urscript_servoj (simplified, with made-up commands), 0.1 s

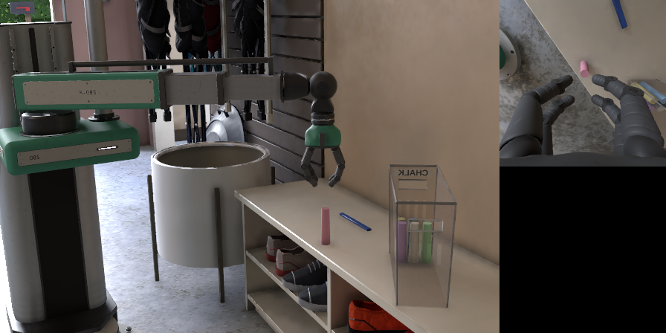R joints -56 128 128 0 -90 2, 458 614 179, 0 0 -100, 58 82 0, 28, tips 18 -22 147, 18 22 147, -18 22 147, -18 -22 147. Torso joints 550. Camera 1801 -251 632, -87 42 -25, 44 90 -3
servoj([-0.9838, 0.128, 0.128, -0.0010, -1.5686, 0.0306])
rq_move(199)
set_thumb([0.018, -0.022, 0.147])
set_index([0.018, 0.022, 0.147])
set_middle([-0.018, 0.022, 0.147])
set_ring([-0.018, -0.022, 0.147])
set_torso([0.550])

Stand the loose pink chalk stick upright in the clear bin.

rq_move(198)
set_torso([0.522])
